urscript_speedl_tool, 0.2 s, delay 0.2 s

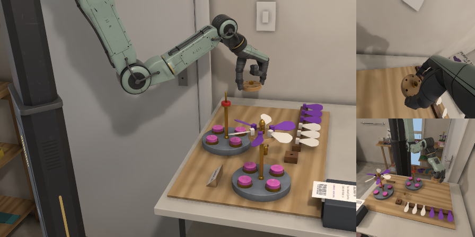R 233 606 1579, 0 100 0, 90 0 43, 47, tips 20 10 149, 19 99 150, 8 53 77, -14 50 70. Base. Camera 1622, -3 42 91, 100 6 0

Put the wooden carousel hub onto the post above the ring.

speedl(in_tool([-0.115, -0.180, -0.100, 0.00, 0.00, 0.04]), a=5)
rq_move(183)
set_thumb([0.000, 0.000, 0.000])
set_index([0.000, 0.000, 0.000])
set_middle([0.000, 0.000, 0.000])
set_ring([0.000, 0.009, -0.003])
set_base([0.000, 0.000, 0.00])
